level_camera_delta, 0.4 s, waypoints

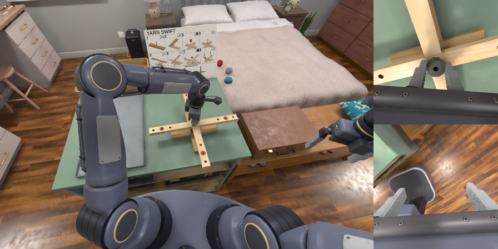R 443 440 206, 0 100 0, 93 0 -37, 110. L 38 593 440, -1 100 0, -16 0 -99, 32. Base. Camera 693, 0 82 58, 100 0 0

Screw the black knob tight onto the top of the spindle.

R500500500 L500501498499561500468 B500500500
